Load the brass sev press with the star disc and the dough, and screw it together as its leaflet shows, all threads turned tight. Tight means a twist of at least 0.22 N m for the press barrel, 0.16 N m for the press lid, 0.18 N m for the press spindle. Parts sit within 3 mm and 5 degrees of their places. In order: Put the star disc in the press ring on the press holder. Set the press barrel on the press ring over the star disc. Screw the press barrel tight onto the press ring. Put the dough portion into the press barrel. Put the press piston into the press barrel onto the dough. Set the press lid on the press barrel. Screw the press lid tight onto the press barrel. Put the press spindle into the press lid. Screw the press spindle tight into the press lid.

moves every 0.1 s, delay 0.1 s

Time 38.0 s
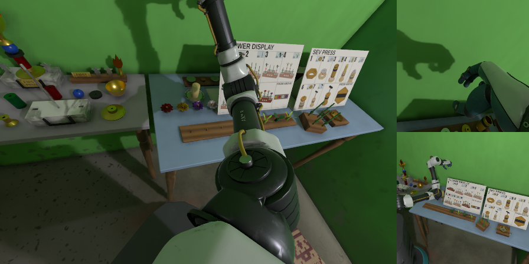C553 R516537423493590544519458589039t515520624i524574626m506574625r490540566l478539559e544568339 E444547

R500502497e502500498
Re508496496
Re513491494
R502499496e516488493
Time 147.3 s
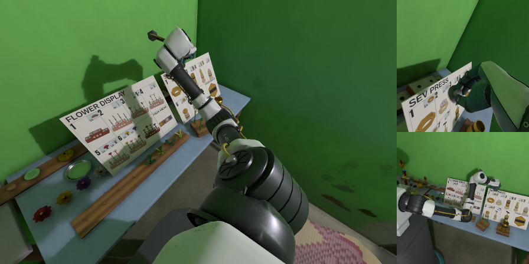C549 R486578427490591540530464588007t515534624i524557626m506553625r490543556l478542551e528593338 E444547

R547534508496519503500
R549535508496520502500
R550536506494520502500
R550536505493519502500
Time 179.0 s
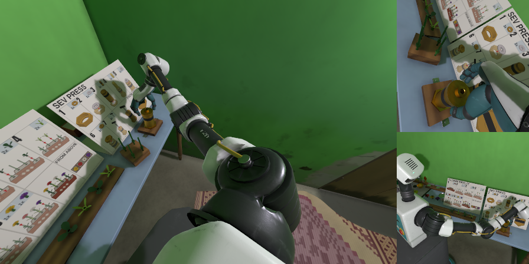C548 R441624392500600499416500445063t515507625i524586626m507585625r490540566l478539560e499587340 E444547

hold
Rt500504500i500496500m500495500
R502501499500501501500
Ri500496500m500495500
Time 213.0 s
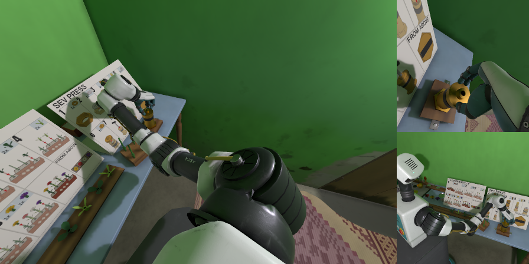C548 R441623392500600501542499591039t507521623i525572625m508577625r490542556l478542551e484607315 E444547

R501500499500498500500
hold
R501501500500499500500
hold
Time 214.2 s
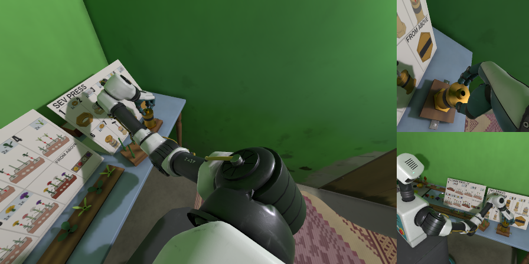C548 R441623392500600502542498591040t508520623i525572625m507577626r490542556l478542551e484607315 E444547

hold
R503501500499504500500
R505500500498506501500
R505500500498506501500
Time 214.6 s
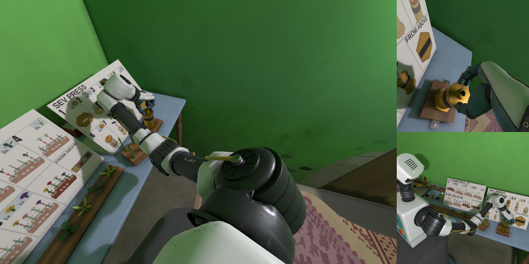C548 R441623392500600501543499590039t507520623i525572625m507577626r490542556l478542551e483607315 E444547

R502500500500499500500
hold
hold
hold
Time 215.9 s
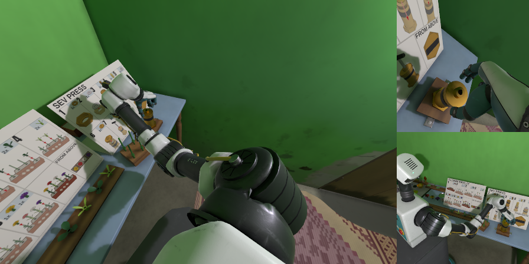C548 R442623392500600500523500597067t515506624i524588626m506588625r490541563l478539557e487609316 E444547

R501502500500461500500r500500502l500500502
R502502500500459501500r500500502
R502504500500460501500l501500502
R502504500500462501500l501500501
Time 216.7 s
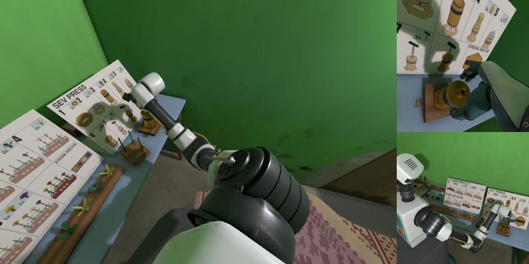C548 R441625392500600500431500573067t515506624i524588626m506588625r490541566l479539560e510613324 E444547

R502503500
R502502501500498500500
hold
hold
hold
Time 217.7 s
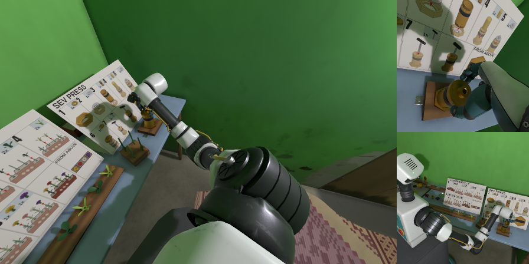C548 R441626392500600500426500567060t515510625i523585625m506583625r490541566l479539560e512613326 E444547

Ri500495500m500495500
R502501501500501501500i500495500m501500500
R502501501499502500500i501500500m501500500
R503501500500505500500t500513500i500496500m500494499r500500499l500500499
R502501500500509500500t501525497i499489499m499488497r500500497l500500497
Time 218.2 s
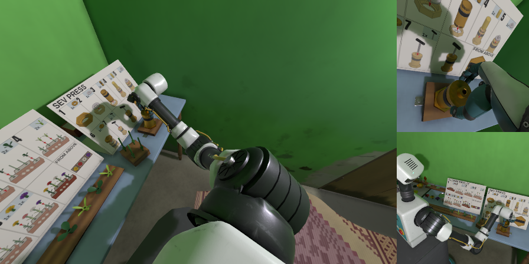C548 R441626392500600500427500568057t515508625i524580625m507581625r490541566l479539560e512613325 E444547

R502501500500514500500t502533494i498484498m499484496
R502501501500518500500r500500497l501501497
R503501501500522500500t506533493i498483497m499482495r500500497l501501498
R503501502500524500500t510533493l501501498
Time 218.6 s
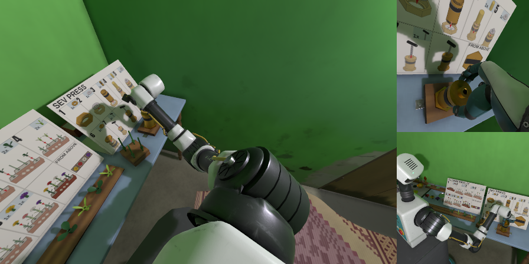C548 R441626392500600500439500579052t509512624i524578626m507579625r490540563l479539557e509614323 E444547

R504501502500526500500t514533493m499481495r500500497l500500498
R504501501500525500500t518533493l500500498
R502501500500520500500
R502500500500495500500t521533493i495483497r500501497l500501498
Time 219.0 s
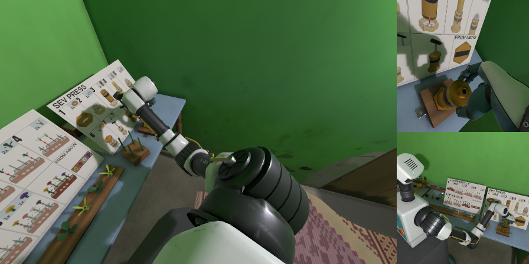C548 R442626392499600500467500594050t504513624i527578625m507578625r490540560l479540554e502615319 E444547

hold
Rt521533492l500501498
hold
Rt517533492m499484495r500501499l500501499
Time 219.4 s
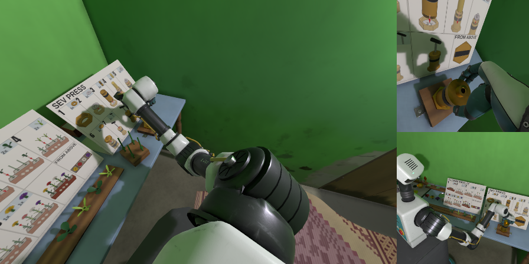C548 R442626392500600500462500592051t510513624i525579626m507577625r490541557l478541552e503615319 E444547

R501500500500500500500
hold
hold
hold
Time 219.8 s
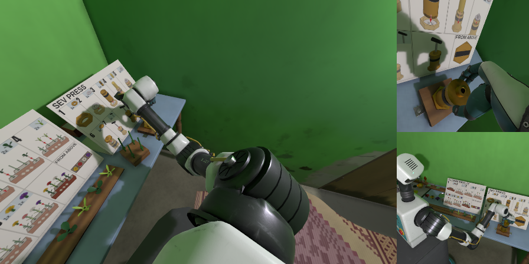C548 R442626393500600500461500592051t512512624i525579626m506577625r490542556l478542551e504615320 E444547

Rt513526495i497486497m499488497r500501500
R499500499500502501500t505509499i499495499m500496499
R498500498t500499500i500501500m500501500r500499500
R499500498500502501500t501497500i500503500m500503500r500499500
R500500499t502495500i500505500m500504500
Rt503491500i499511500m500511500r500499504l500498503
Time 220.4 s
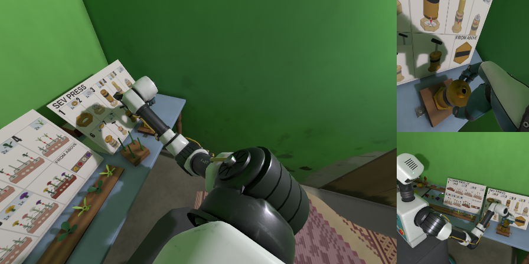C548 R442626392500600500462500592056t511510624i525581625m506580625r490542556l478542551e503615319 E444547

Rt503494500i499507500m501511500l500499503
Rt502498500i499503500m500506500r500499507l501498506
Rm500500499l500499504
Rt501502500m500498500r500500504l500500503
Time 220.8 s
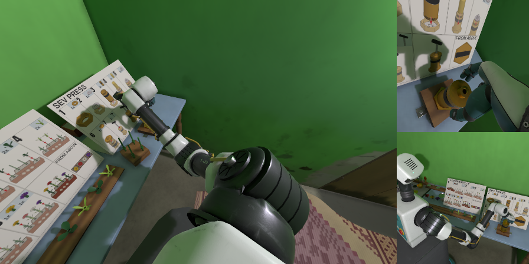C548 R441626392499600500462500593072t514503624i524589625m506591625r490541561l478540554e503615319 E444547

R502499500l500500502
R502487500r500500502l501499503
R502472501501501501500l501499502
R503457504504503503500
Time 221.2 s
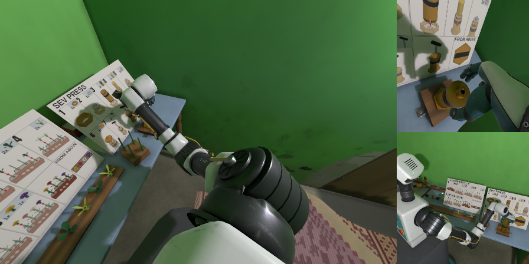C548 R441622392499600500463500593069t515505624i524589626m506589625r490540565l479539559e503615320 E444547

R504451506507506505500
R506447511513510509500
R508445516517514512500
R510446519516516513500
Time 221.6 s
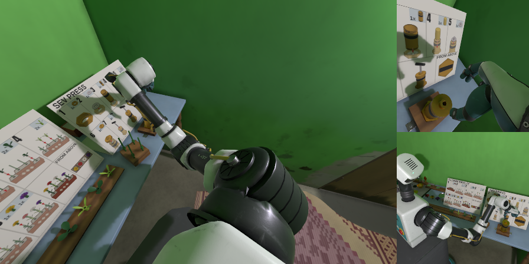C548 R442602396491599514473484595069t515505624i524589626m506589625r490540566l479539559e500610323 E444547

R510448519512515512500
R509453517508513510500
R508459515504511508500
R508465513502509506500
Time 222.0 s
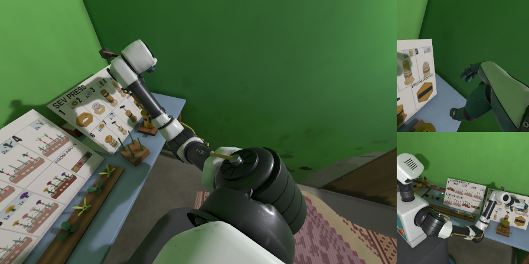C548 R444583403481593531494468594069t515505624i524589626m506589625r490540566l479539559e496605327 E444547

R507471512501508505500
R505483507
R503495503
R502501501500500501500
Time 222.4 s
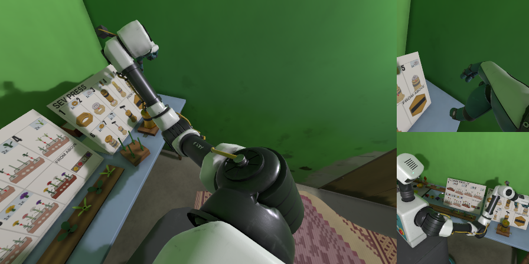C548 R446571407478591535506466594069t515505624i524589626m506589625r490540566l479539559e492598331 E444547

hold
R503502500
hold
hold
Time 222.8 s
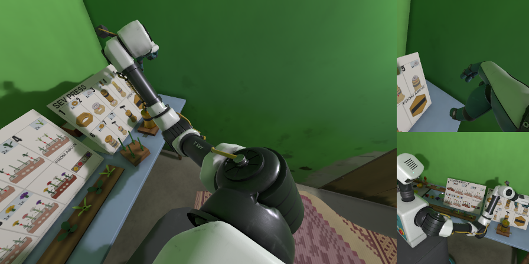C548 R446570407478591535507466594069t515505624i524589626m506589625r490540566l479539559e492598331 E444547

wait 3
R503501502
hold
hold
R502502500
hold
B500500502
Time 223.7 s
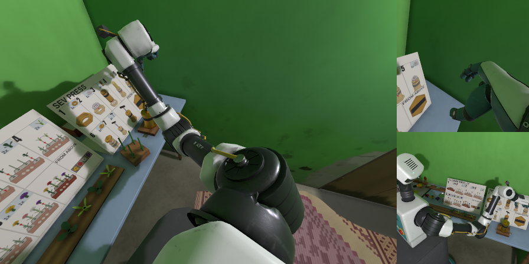C548 R446570407478591535507466594069t515505624i524589626m506589625r490540566l479539559e493598331 E444547

B500502508
B501504517
B501506527
B501508537
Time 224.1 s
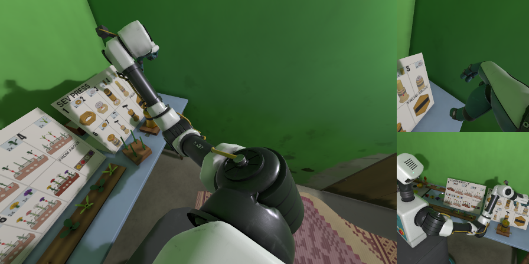C548 R446571407478591535507466594069t515505624i524589626m506589625r490540566l479539559e492598331 E444547

B501510545
B501512552
B501513560
B501514565
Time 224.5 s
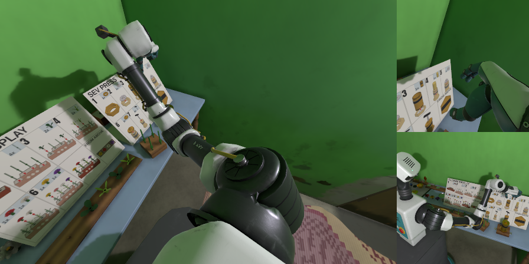C548 R446571407478591535507466594069t515505624i524589626m506589625r490540566l479539559e492598330 E444547

B501515570
B501517575
B501518579
B502518581
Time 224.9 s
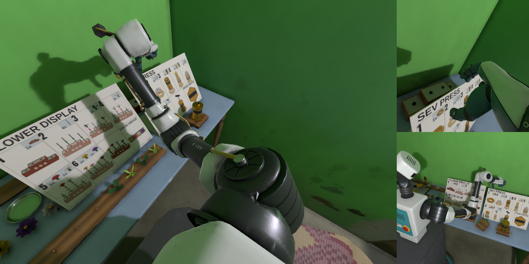C550 R446571403478591534507467594069t515505624i524589626m506589625r490540566l479539559e491597323 E444547

B502518581
B502518581
B502518580
B502517577
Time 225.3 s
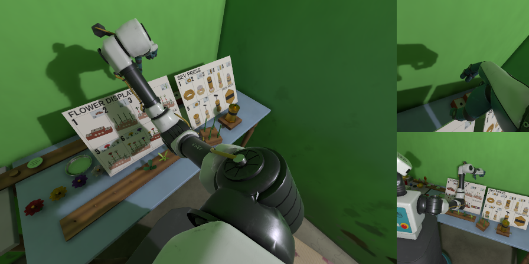C549 R446571403478591535507466594069t515505624i524589626m506589625r490540566l479539559e491597325 E444547

B499516575
B499515571
R492497491501500499500 B501515564
B502513557
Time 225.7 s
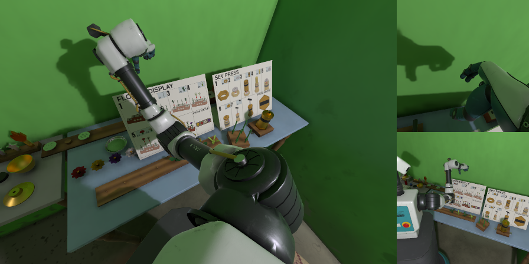C550 R443571401477591534507467594069t515505624i524589626m506589625r490540566l479539559e480597318 E444547

B502511550
B502509541
B502507534
B501505524
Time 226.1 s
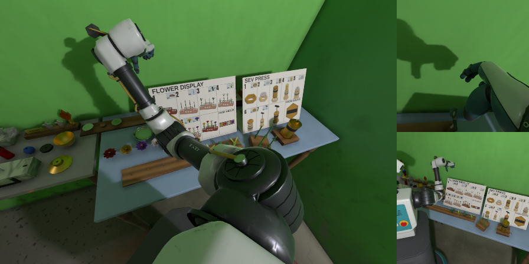C550 R443571402478591535507466594069t515505624i524589626m506589625r490540566l479539559e484597321 E444547

B501503515
hold
hold
hold
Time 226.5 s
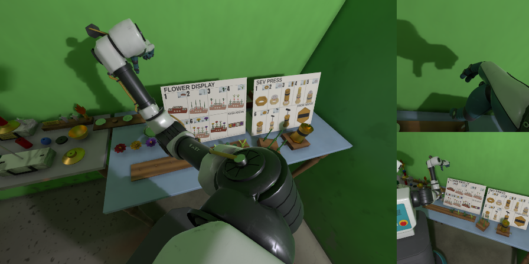C550 R443570401478591535507466594069t515505624i524589626m506589625r490540566l479539559e484597321 E444547

hold
hold
hold
hold
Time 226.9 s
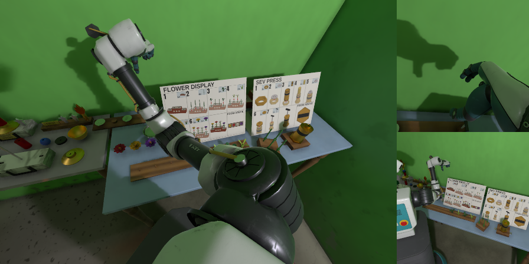C550 R443570401478591535507466594069t515505624i524589626m506589625r490540566l479539559e483597321 E444547

hold
R504514502499502498500
R507529507498505496500
R509543512497506492500
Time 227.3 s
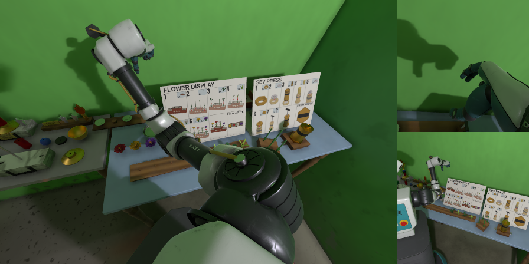C550 R443572402479591534508466594069t515505624i524589626m506589625r490540566l479539559e484598321 E444547

R510549514496507489500
R512555514494507482500
R513556512492506476500
R515556511490503468500
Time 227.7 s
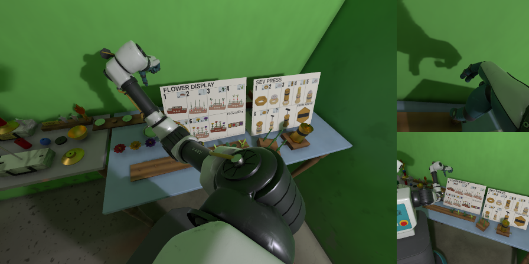C550 R448591408497595529512471595069t515505624i524589626m506589625r490540566l479539559e487602319 E444547

R518554509490499463500
R521548508492494460500
R523541506494490461500
R522532505494488465500
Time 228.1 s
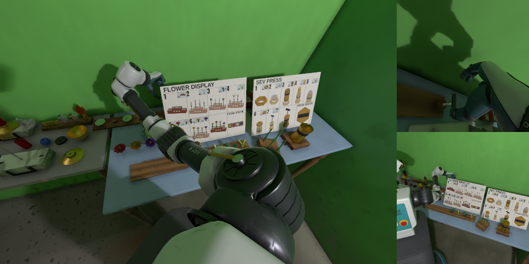C550 R456611412537591517502480598069t515505624i524589626m506589625r490540566l479539559e483601318 E444547

R520525503494488470500
R516517502495490477500
R513513501496492481500
R508507500498495488500
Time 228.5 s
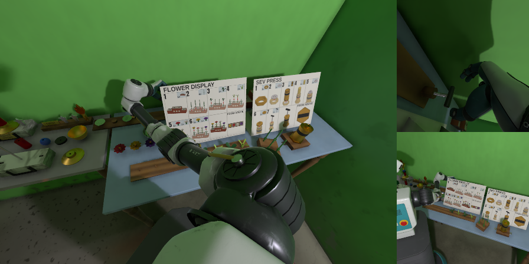C550 R466623415574565519479495598069t515505624i524589626m506589625r490540566l479539559e484603317 E444547

R504503499499497494500
hold
R502499498
hold
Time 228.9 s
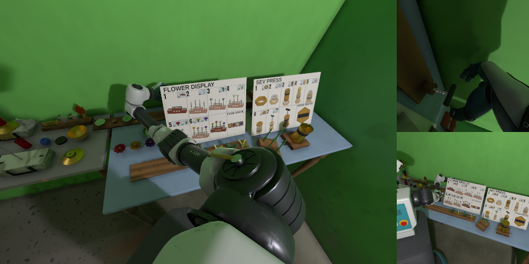C550 R468625416580556522474501596069t515505624i524589626m506589625r490540566l479539559e485603317 E444547

hold
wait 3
R500498496
R499497495
hold
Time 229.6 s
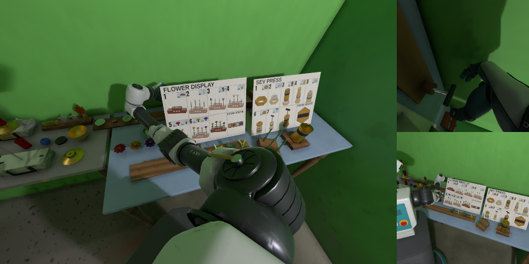C550 R468625415580556522474500596069t515505624i524589626m506589625r490540566l479539559e485603317 E444547

R500498496
R501499497
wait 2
R504502498
R507506499
